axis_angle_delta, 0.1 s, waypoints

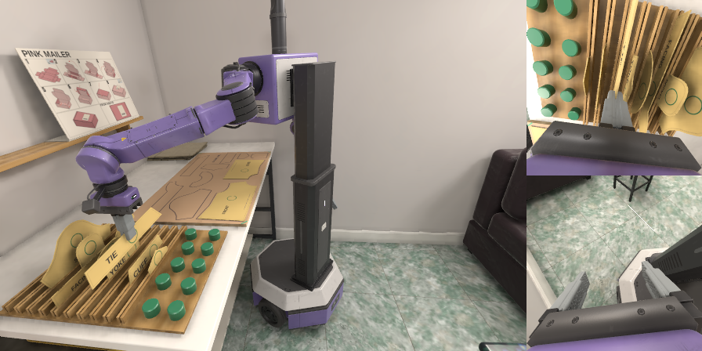R -78 -293 466, -65 14 -75, -1 98 19, 94. L 18 744 912, 0 0 -100, 86 51 0, 1. Base. Camera -599 924 1286, 59 -70 -41, -78 -62 -7

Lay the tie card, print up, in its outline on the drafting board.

right position: 0.0 -0.1 0.0
left position: 3.4 -3.8 3.6; rotation: -0.35 0.23 0.91 0.7; gripper: 0.0
base: 0.0 0.0 0.0
